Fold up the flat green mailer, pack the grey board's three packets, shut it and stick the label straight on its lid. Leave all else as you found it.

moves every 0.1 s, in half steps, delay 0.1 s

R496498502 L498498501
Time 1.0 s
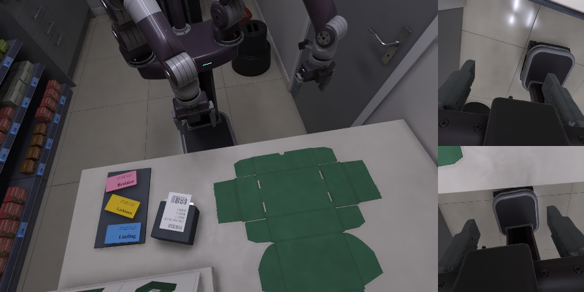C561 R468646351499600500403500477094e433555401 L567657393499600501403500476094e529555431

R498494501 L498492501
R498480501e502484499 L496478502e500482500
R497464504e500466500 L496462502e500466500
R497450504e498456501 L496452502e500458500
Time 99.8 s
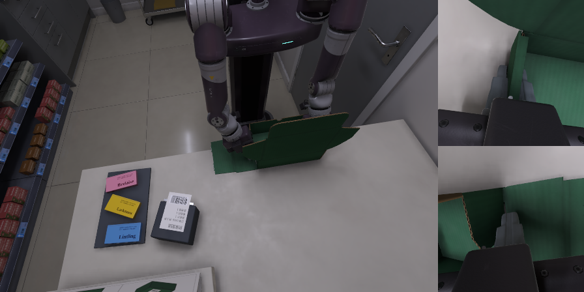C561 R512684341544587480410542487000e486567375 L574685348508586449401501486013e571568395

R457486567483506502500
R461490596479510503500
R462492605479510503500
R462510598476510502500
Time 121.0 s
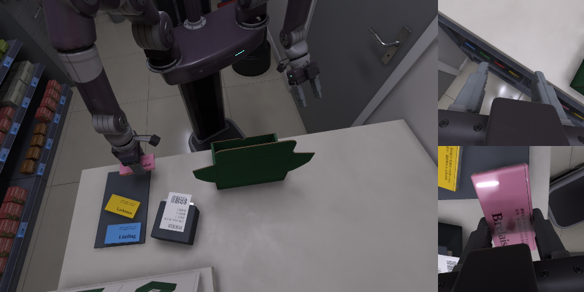C561 R421664328494600495479503598056e429543358 L568658381534577445415501448060e543545421

R641488516504504495500
R640492519504504495500
R641496521502504495500
R641498521501504493500
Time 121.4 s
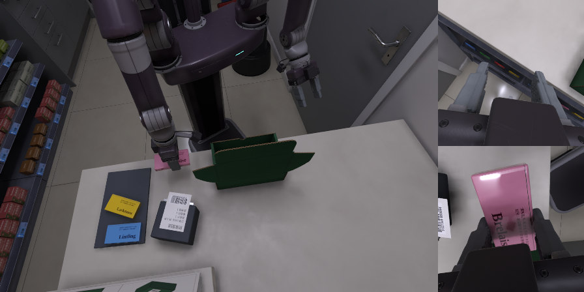C561 R451661330494600499482500598056e449541360 L568658381534577445415501448060e543545421

R640498522501504493500
R641498521501504493500
R640498522502504495500
R636504519502504495500
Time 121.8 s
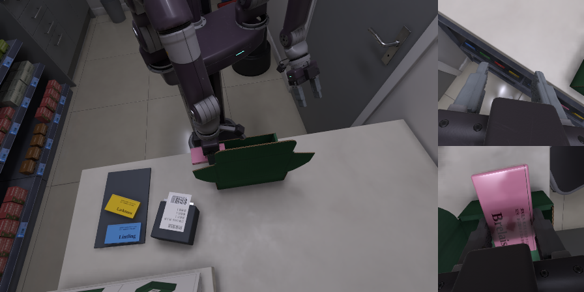C561 R482661334496600499485500599056e466543364 L568658381534577445415501448060e543545421

R617532514501502493500
R593560504501502493500
R551568502
R516564500
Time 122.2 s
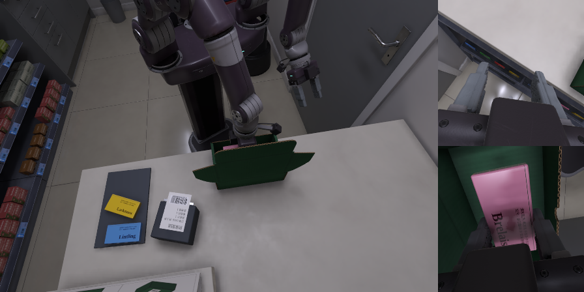C561 R507668337499600500487500599056e481553365 L568658382534577445415501448060e543545421

R501560502
R498558501
R498544501
R498526501500500500515
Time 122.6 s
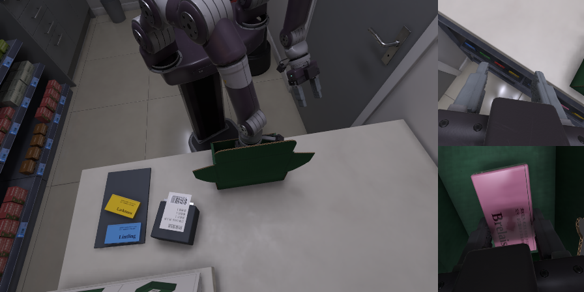C561 R509682336500600500487500599056e486564361 L568658381534576445415501448060e543545421

R499510503
R499502503
hold
hold
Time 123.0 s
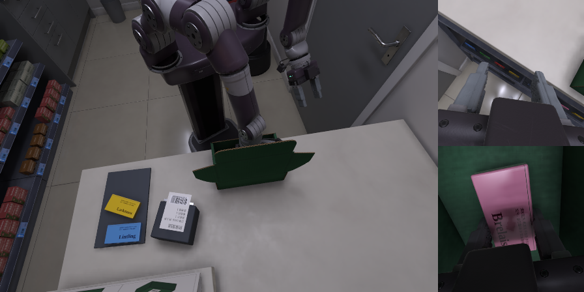C561 R510686337500600500487500599056e487567360 L568658381534577445415501448060e543545421

hold
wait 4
R497498499
hold
hold
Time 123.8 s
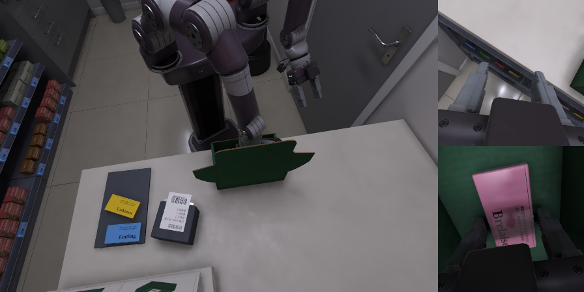C561 R509686336500600500487500599071e487567360 L568658381534577445415501448060e543545421

hold
R497438506
R489380508499502498500
R456380503500506500500
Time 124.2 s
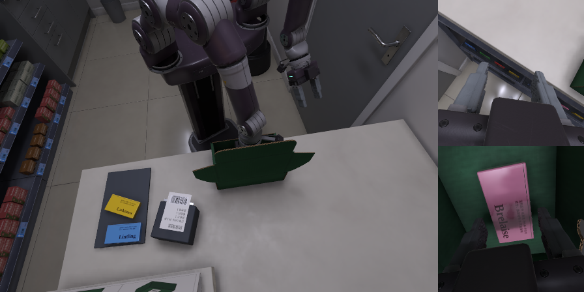C561 R509677337500600500487500599071e486562361 L568658381534577445415501448060e543545421

R417412498501508502500
R383456486500510504500
R362488482501512506500
R354500479501514506500
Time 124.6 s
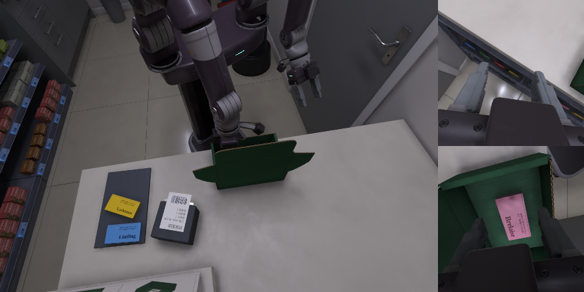C561 R489662335500600499494501600071e472545365 L568658382534576445415500448060e543545421

R353502482500514504500
R354500484500514504500
R353500482499514507503
R357506468498514505500
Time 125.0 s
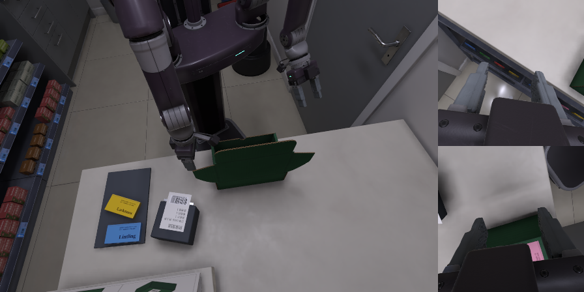C561 R458662331498600500505500600072e454542361 L568658381534577445415501448060e543545421

R365510453499514503504
R370514437499514503500
R376516427498516501505
R378516423497516499500
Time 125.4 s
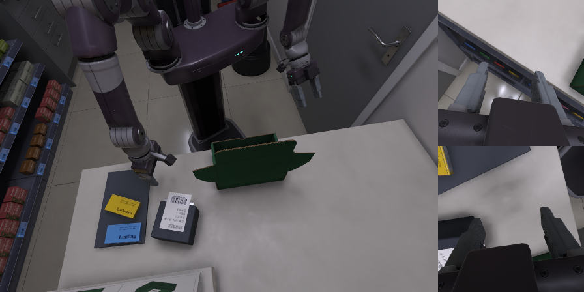C561 R432665321498600501514500599078e436546354 L568658381534577445415501448060e543545421

R378518423497516499505
R378518423497514499500
R386516430497514499500
R430510459498510501500
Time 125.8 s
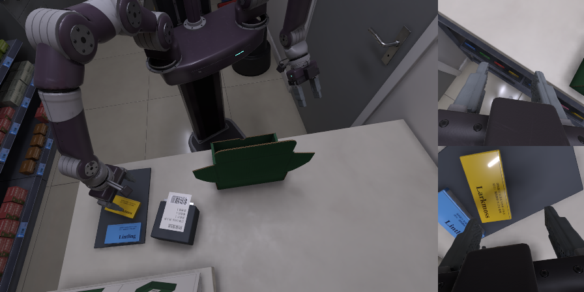C561 R403670302501600500526499596088e419558346 L567658381534577445415501448060e543545421

R474502487
hold
R501494502
R498500501498500501497
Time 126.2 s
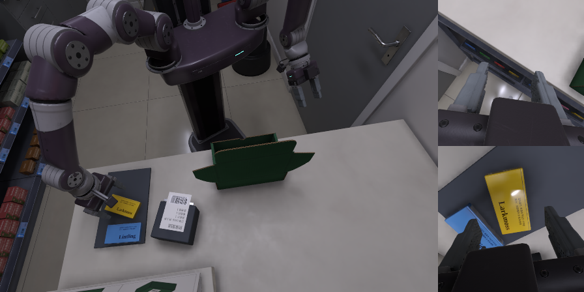C561 R397671298500600500529500596088e414564344 L568658381534577445415501448060e543545421

R498516501
R501530502500498500496
R504538503499498503500
R502538504
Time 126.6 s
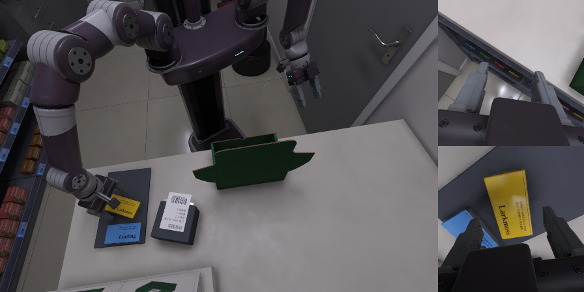C561 R397674298500600500529500596084e414566343 L567658381534577445415501448060e543545421

R502536504
R502536504
R502528504
R501516502
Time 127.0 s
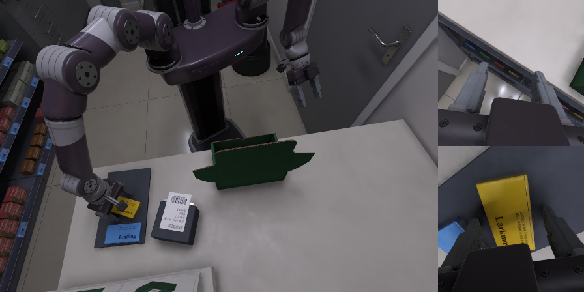C561 R398684298499600500529500596084e413573341 L567658381534577445415501448060e543545421

hold
R499498503
hold
R501498502500500500460
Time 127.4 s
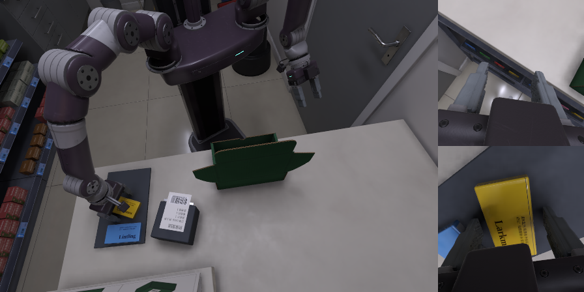C561 R397686298499600500528501596084e413575340 L567658381534577445415501448060e543545421

hold
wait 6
R502496504
hold
hold
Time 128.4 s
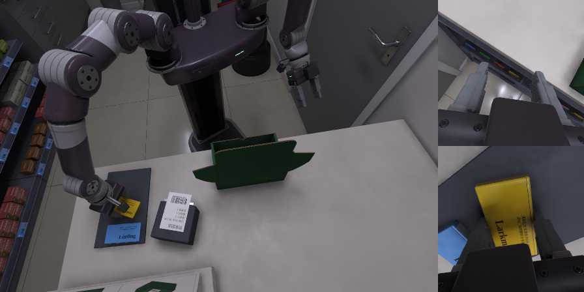C561 R397686298499600500528500596057e413575340 L567658381534577445415501448060e543545421

hold
R507440517494500501500
R518390533488498502500
R551396556492494502500
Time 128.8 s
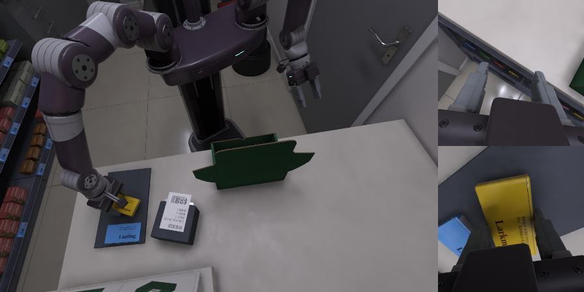C561 R398678300498600496528505596057e414569342 L567658381534577445415501448060e543545421

R586430569499490503500
R609460570506486503500
R618478570510486501500
R621484571509484500500
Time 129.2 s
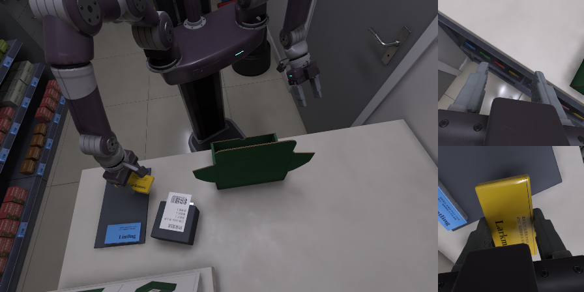C561 R414665312496600494521507597057e425549353 L568658382534576445415501448060e543545421

R623486572509484500500
R625486566507484501500
R631488556505486497500
R636494540504486495500
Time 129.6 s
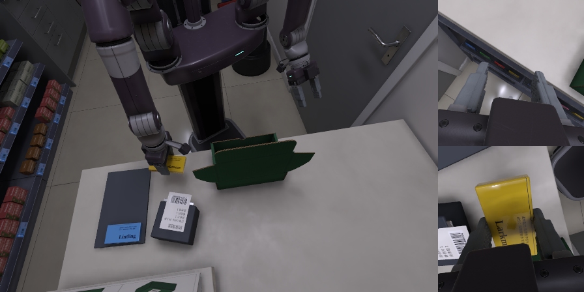C561 R445661327494600499508502600057e442542359 L567658381534577445415501448060e543545421

R638498527503486494500
R640500522502486495500
R640498522501486493500
R640496522501486493500
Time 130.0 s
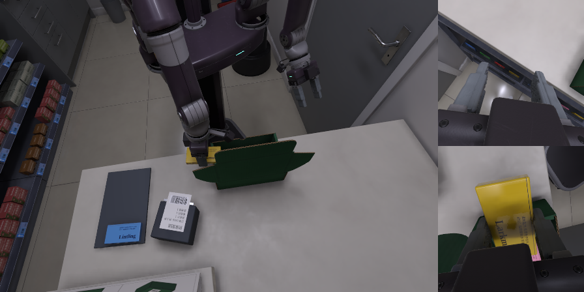C561 R475661333496600500498500600057e460543363 L568658381534577445415501448060e543545421

R635504522502488495500
R619532513502490495500
R591558505502492495500
R552560499500496496500
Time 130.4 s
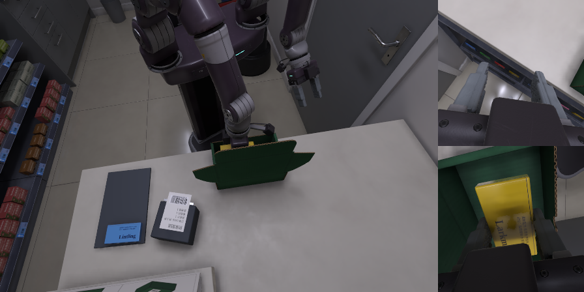C561 R500664336498600500490500599057e476549366 L568658382534576445415501448060e543545421

R516550500498498496500
R499544503
R497542504
R498532501
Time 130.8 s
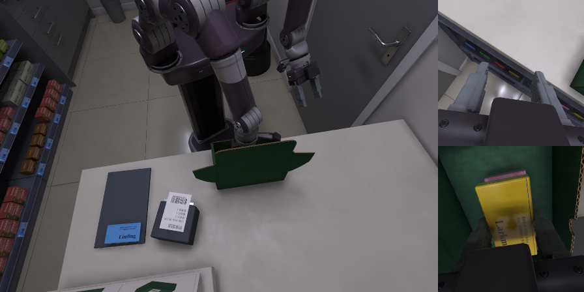C561 R506678336500600500488500599057e482559362 L568658381534577445415501448060e543545421

R500522500499500498513
R500510500
R498502501500500500500
hold
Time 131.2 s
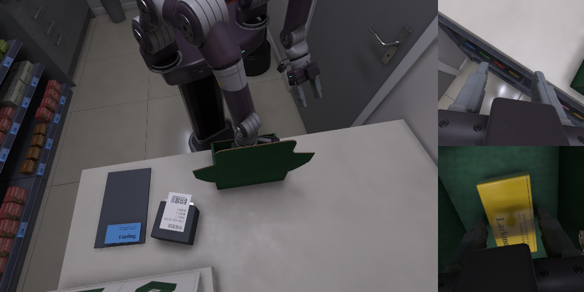C561 R506682336500600500488500599070e484563361 L568658381534577445415501448060e543545421

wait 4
R496498502
hold
hold
hold
R498442505
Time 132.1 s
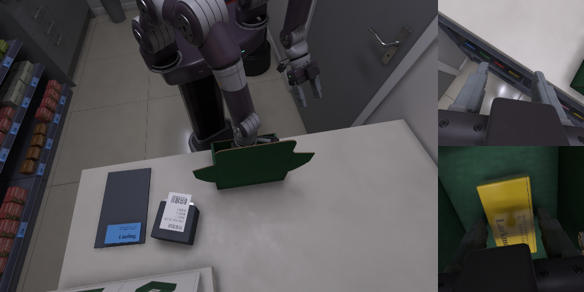C561 R506682336500600500488500599070e484563361 L568658381534577445415501448060e543545421

R489392508
R450400504
R409436495500502504500
R381470487
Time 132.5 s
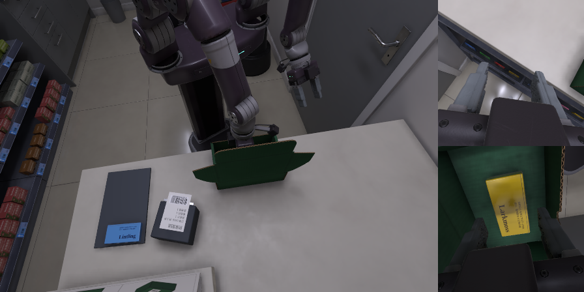C561 R504668336501600499488501599070e476549366 L568658381534577445415501448060e543545421

R370492482500502504500
R367500482500502504500
R366500484501502506500
R363500483499502507500
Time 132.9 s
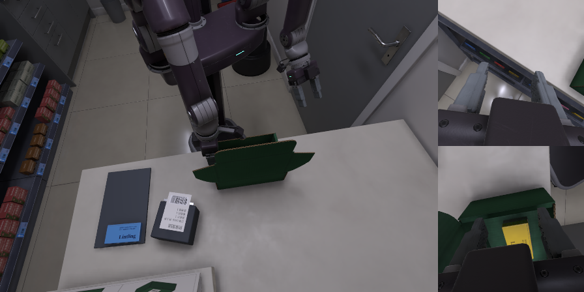C561 R475662333499600499489500599070e461543363 L568658381534577445415501448060e543545421

R366502480498502505503
R374504462498502505500
R387506439497502504506
R401510415496502502500
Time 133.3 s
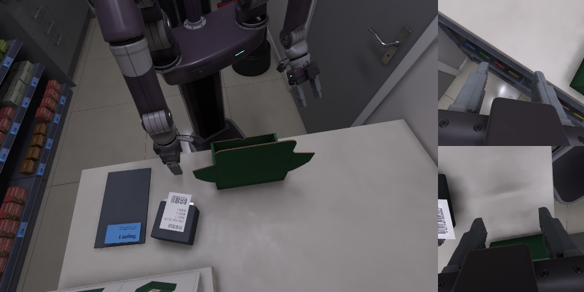C561 R447663327497600499491500600073e445543359 L568658382534576445415501448060e543545421

R411512403495502503504
R415512398494502501500
R417510397494502501504
R417510397494502501500
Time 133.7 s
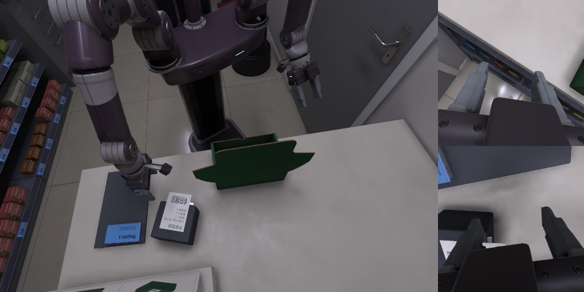C561 R427666306497600497493503600080e432552349 L568658381534577445415501448060e543545421

R417510397493502499503
R417512395491502500500
R422510403
R453506444494500501500
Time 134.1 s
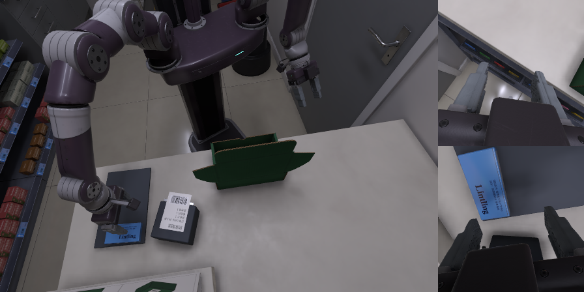C561 R409669283498600494494506600087e422568340 L567658381534576445415501448060e543545421

hold
R498496501
R501494502
hold
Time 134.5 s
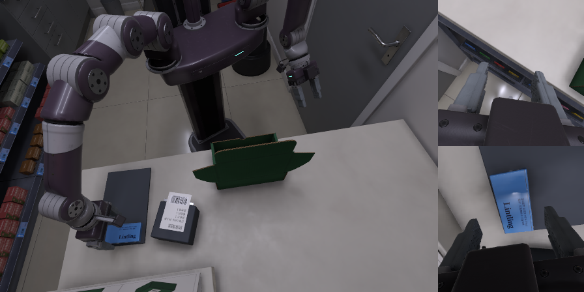C561 R403670275498600492494508599087e419575337 L567658381534577445415501448060e543545421

R498502501
R501516502
R504530503500500500496
R504538503
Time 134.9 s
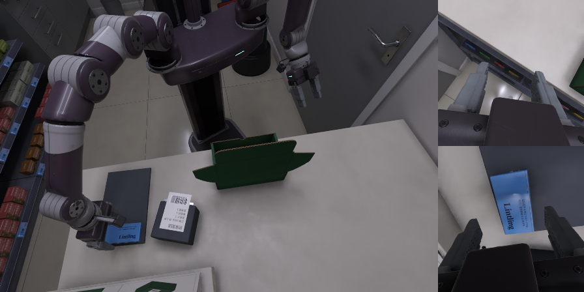C561 R402671275498600492494508599087e419576337 L567658381534577445415501448060e543545421

R502540504
R502538504e499524489 Le498500501
R501536502
R499528503
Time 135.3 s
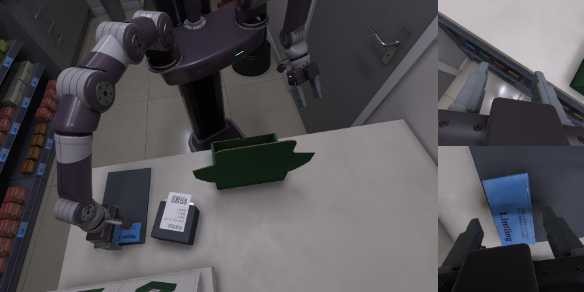C561 R403681275498600492494508600083e419583335 L567658381534577445415501448060e543545421

R500518504
R501504502
hold
hold
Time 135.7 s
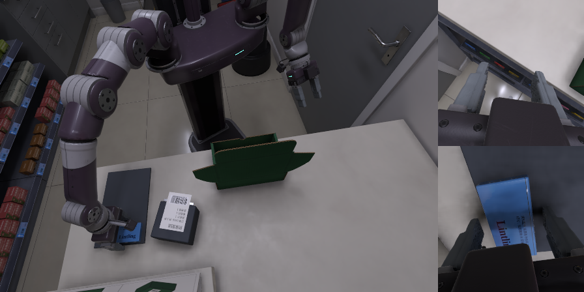C561 R403685275498600492494508599083e418586334 L567658381534577445415501448060e543545421

R501498502500500500460
hold
hold
hold
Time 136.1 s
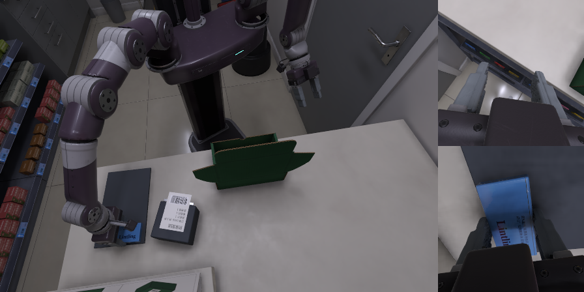C561 R403685275498600492494508599058e419586334 L567658381534577445415501448060e543545421

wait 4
R502496504
hold
hold
hold
R505442518492500502500
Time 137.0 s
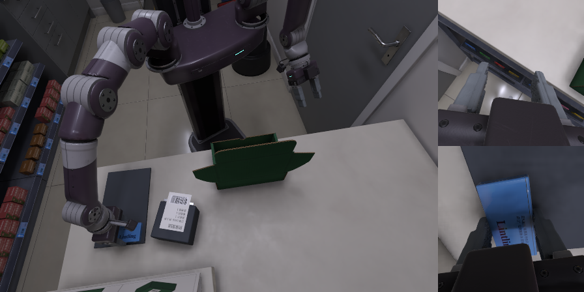C561 R403685275498600492494508599058e419586334 L567658381534577445415501448060e543545421

R511392537489502504500
R534394566493500504500
R560428588
R576460598507498501500
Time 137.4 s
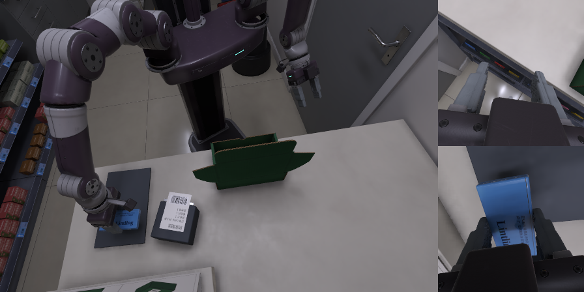C561 R408667285495599484494515599058e422564341 L567658381534576445415501448060e543545421

R583482603512498500500
R588490607513498500500
R589490609513498500500
R587488610513498500500
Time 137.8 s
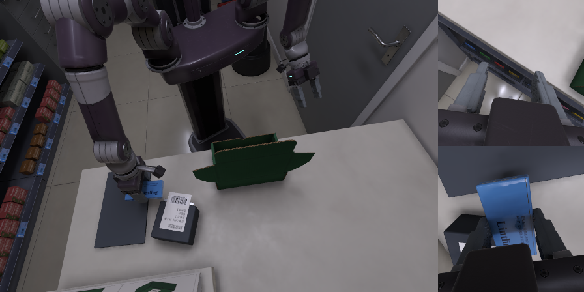C561 R427663307494599491492509599058e432549350 L568658381534577445415501448060e543545421

R591488608512498498500
R603492589510498497500
R616494567508498498500
R626496543
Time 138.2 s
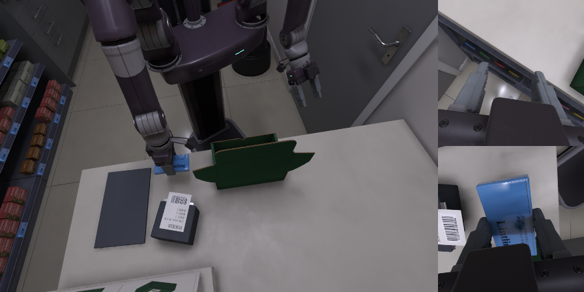C561 R448661327494600498491502600058e444542359 L567658381534577445415501448060e543545421

R632498528503498496500
R635498522
R634498520502498495500
R634498520
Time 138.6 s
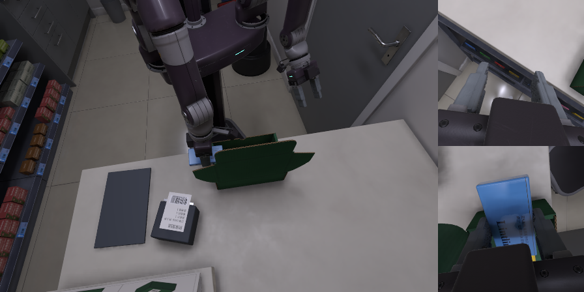C561 R473661332494600499490501600058e462542363 L568658381534577445415501448060e543545421

R631504519502498495500
R611532512
R586560503500498496500
R547564499
